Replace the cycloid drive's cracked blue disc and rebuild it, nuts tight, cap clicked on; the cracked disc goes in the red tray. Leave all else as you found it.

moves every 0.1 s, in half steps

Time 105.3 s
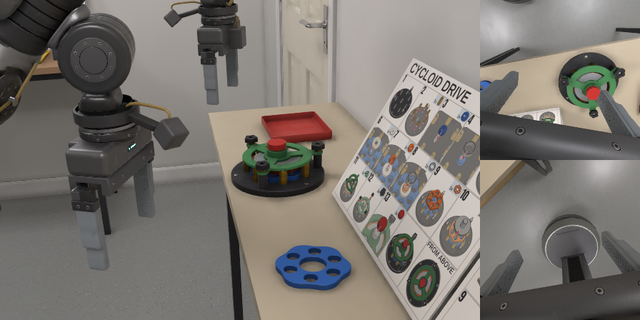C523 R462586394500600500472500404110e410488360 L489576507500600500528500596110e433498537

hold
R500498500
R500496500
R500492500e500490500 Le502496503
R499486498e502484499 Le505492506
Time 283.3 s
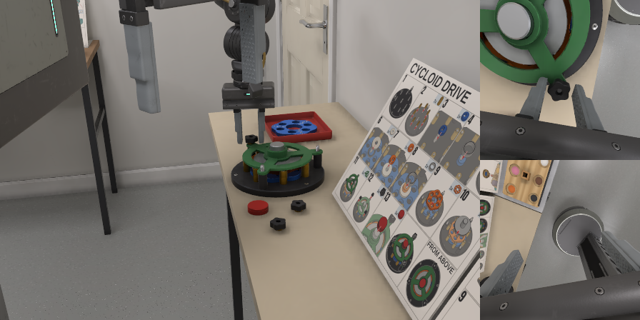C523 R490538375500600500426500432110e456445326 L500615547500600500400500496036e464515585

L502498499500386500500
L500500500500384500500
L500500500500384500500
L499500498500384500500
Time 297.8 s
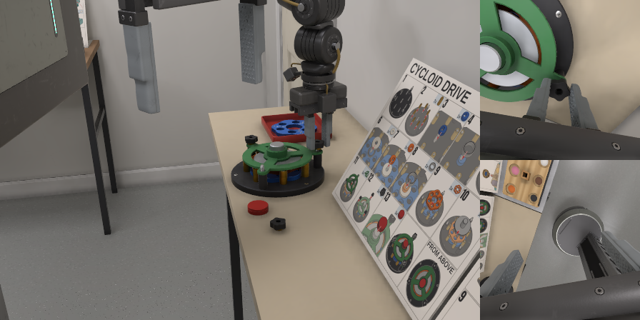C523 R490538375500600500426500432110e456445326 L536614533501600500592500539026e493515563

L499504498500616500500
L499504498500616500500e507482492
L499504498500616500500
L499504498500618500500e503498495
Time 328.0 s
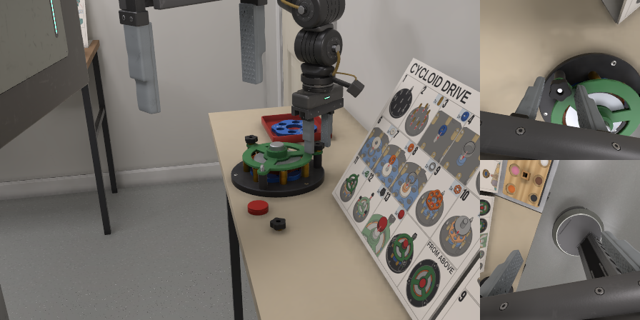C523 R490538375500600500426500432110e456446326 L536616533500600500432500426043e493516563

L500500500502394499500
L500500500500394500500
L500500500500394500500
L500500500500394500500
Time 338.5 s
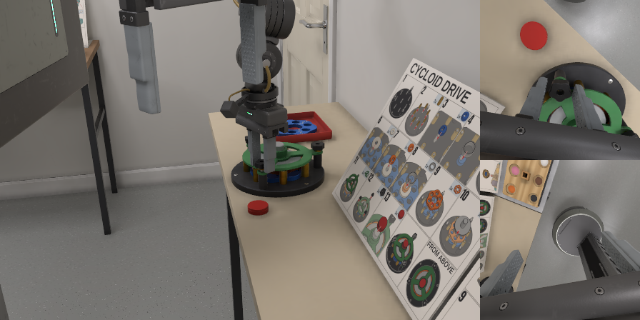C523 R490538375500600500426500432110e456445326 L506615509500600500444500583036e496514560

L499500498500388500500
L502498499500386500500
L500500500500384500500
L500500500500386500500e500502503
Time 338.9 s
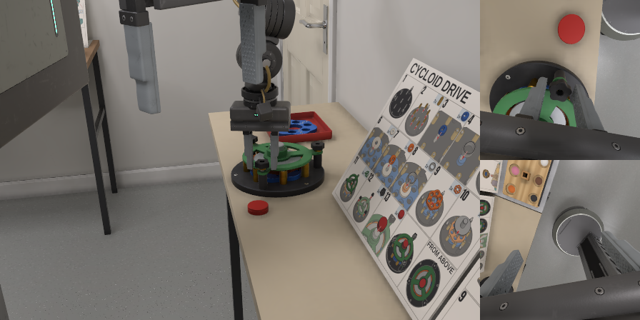C523 R490538375500600500426500432110e456445326 L505615509500600500400500506036e495515561

L499500498500386500500
L499498498500386500500
L500498500500384500500e498502501
L502500499502384499500
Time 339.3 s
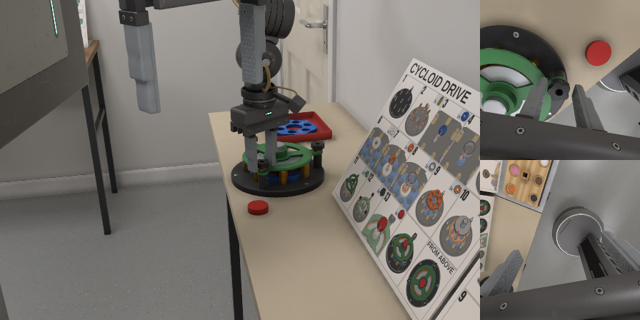C523 R490538375500600500426500432110e456446326 L505615509500600500429499430036e495515561

L502500499502386499500
L500500500500386500500
L500500500500384500500e498504504
L500500500500386500500
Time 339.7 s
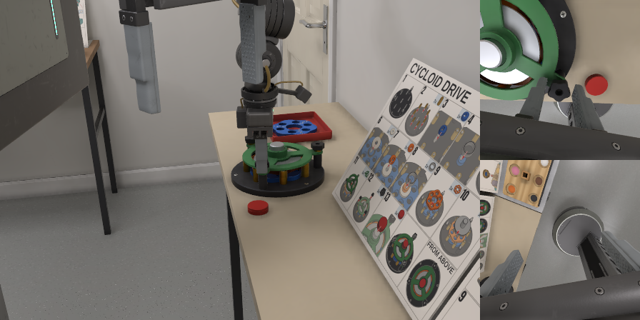C523 R490538375500600500426500432110e456446326 L505615509500600500504500400036e495517561

L502500499500386500500e502498499
L500500500500386500500
L500498500500384500500
L500500500500384500500
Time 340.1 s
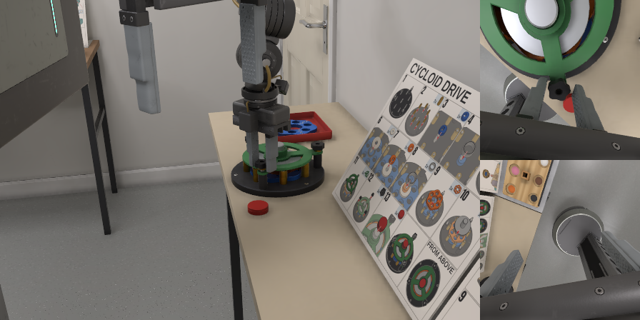C523 R490538375500600500426500432110e456446326 L506615509500600500570500428036e494517562

L500500503500384500500e498502501
L501500502500384500500
L500498500500386500500
L498500501500386500500
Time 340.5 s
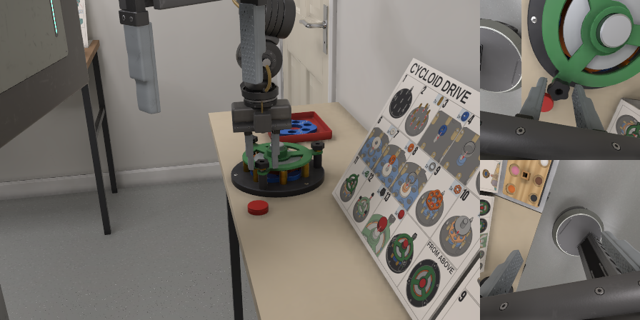C523 R490538375500600500426500432110e456446326 L506615509500600500599500515036e494518562

L498500501500386500500e498504501
L500500500500410500500
L500500500500454500500
hold
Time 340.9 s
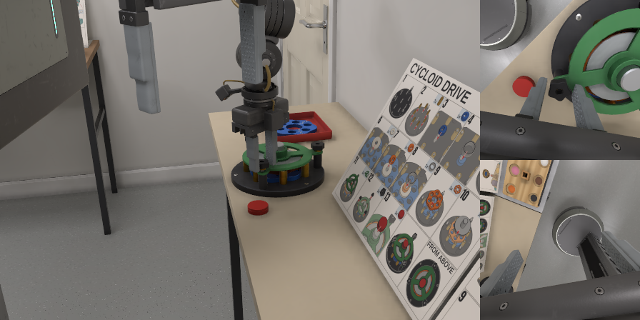C523 R490538375500600500426500432110e456446326 L506615509500600500572500569036e494519562

hold
L499500498500500500464
hold
hold
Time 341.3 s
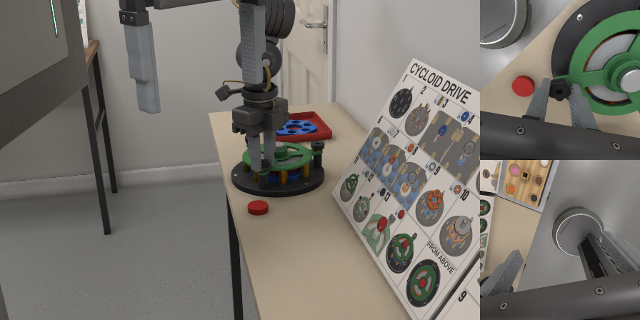C523 R490538375500600500426500432110e456446326 L506615509501600500572499570027e494519562

hold
L499498498498524501500
L499498498498564501500
L499498498500596500500e503492495
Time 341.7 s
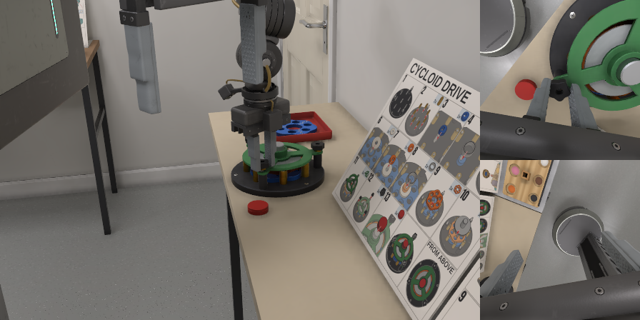C523 R490538375500600500426500432110e456446326 L506615509500600500580500561026e494519562

L499498498500606500500
L499498498500606500500
L499498498500606500500
L500498500500606500500e503490495
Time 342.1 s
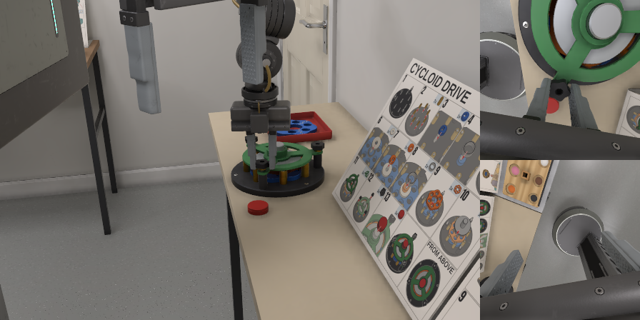C523 R490538375500600500426500432110e456446326 L506615509500600500598500479026e494518562

L500498500500606500500
L500498500500606500500
L500498500500604500500
L500498500500606500500
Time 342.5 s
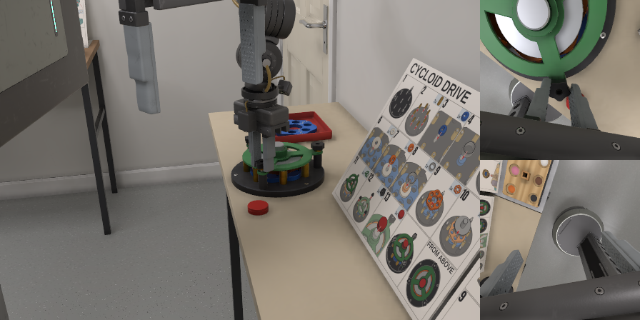C523 R490538375500600500426500432110e456445326 L506615509500600500563500423026e494517562

L500498500502606499500e505492493
L500498500502606499500
L500498500500606500500
L500498500500604500500
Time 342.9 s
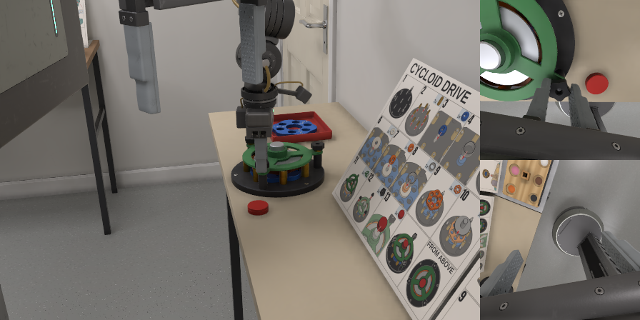C523 R490538375500600500426500432110e456446326 L505615509500600500482500402026e495516561

L500498500500606500500e503490498
L500498500500608500500
L500498500500606500500
L500498500499606498500
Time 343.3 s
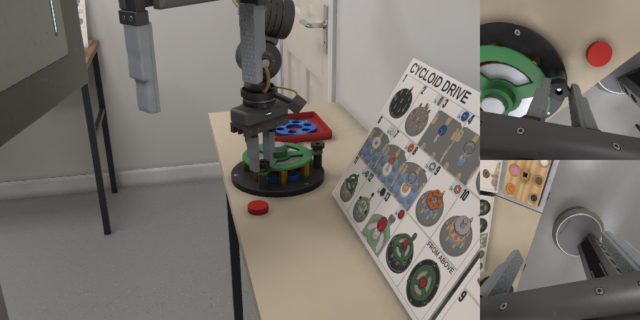C523 R490538375500600500426500432110e456445326 L505615509500600500424500435026e495515561

L502498499499604498500e501492502
L502498499500606500500
L502498499500606500500
L502498499500606500500
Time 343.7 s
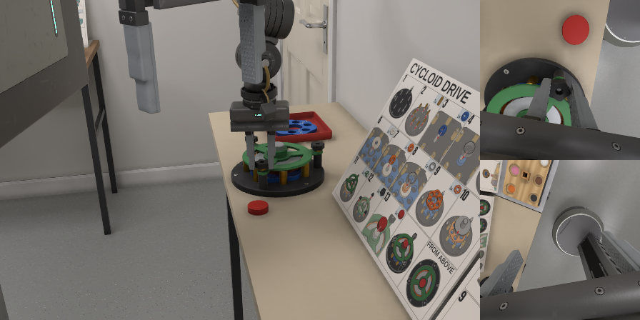C523 R490538375500600500426500432110e456446326 L505615510500600500401500516026e495514560

L502498499500606500500e502492499
L502498499500606500500
L502498499500606500500
L502498499500582500500
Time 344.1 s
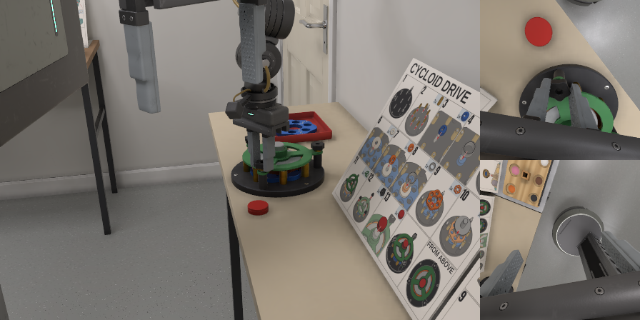C523 R490538375500600500426500432110e456445326 L505615510500600500440500580026e496514560

L500498497500542500500
hold
hold
L500498497500500500510
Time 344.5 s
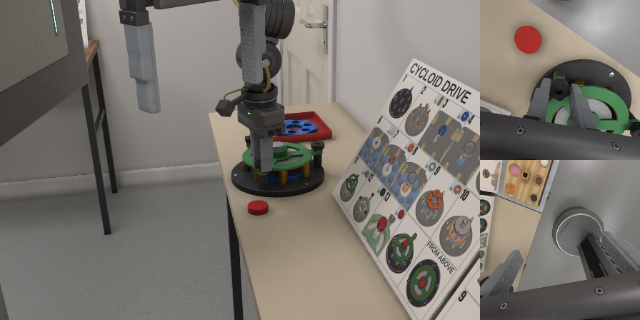C523 R490538375500600500426500432110e456445326 L505615510500600500456500590026e496514560

hold
hold
hold
L498502501500492500500e502496499
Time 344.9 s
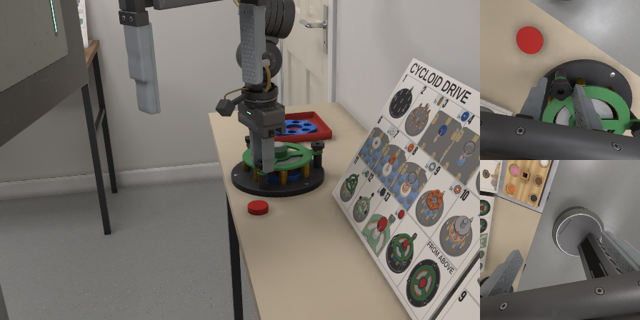C523 R490538375500600500426500432110e456445326 L506615509500600500457500590036e496513560

L498502501500452500500
L498500501500410500500
Re498500501 L497500500500390500500e497504505
L499498498500386500500
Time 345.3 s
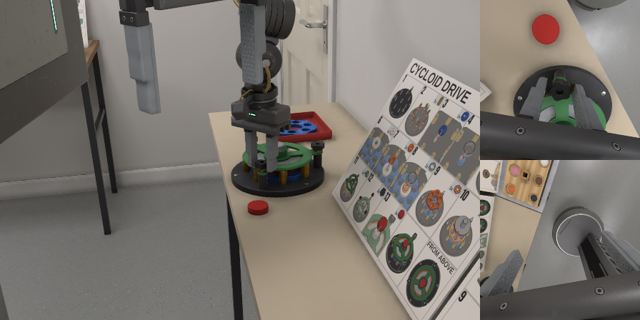C523 R490538375500600500426500432110e457445326 L505615509500600500417500555036e496514560

L499498498500386500500
L500500500500386500500e500502503
L500502500499386498500
L502500499500384500500
